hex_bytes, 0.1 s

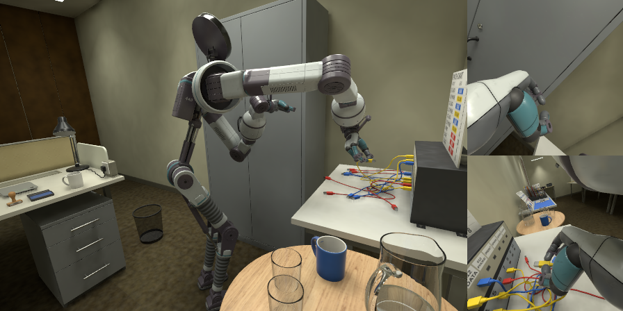R 598 328 1020, 38 72 -58, -84 1 -54, 0, tips 24 43 133, 27 72 136, 9 55 79. L 350 92 1361, 94 33 -2, -2 0 -100, 7, tips 24 -39 133, 27 -78 135, 9 -54 93. Base. Camera 1251, -2 24 97, 100 7 0

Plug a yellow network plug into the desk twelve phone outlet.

8B381388C89680175FFFF800800800800800800800800800800800800800800800F16800800800800800800800800800800800800
